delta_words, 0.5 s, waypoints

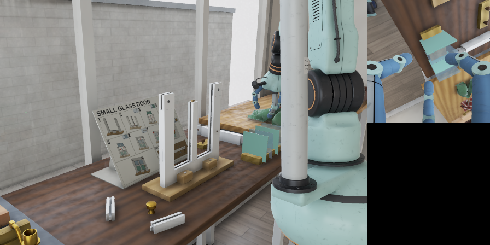R 313 285 1164, -6 95 30, 1 -30 95, 60, tips 0 -38 146, 33 19 147, -33 19 147. Base. Camera 525, 0 28 96, 100 -1 0

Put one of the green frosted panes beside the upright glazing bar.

R right 0t500500500i500500500m500500500 B523429500
